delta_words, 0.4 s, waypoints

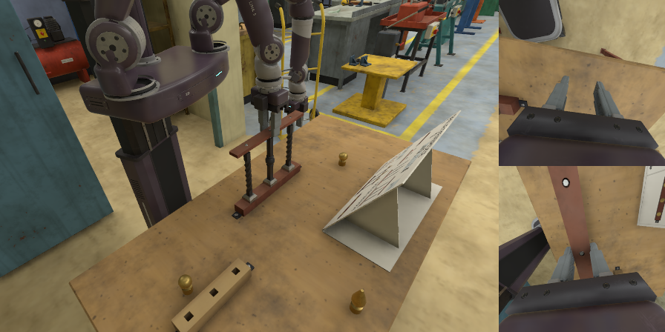R 41 395 703, 1 100 0, 73 -1 -68, 32. L 165 562 1018, 0 100 -1, 68 1 73, 48. Base. Camera 629, -3 60 80, 100 5 0

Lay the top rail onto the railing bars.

R down 8 close 32 L right 0 ccw 1 B500500500
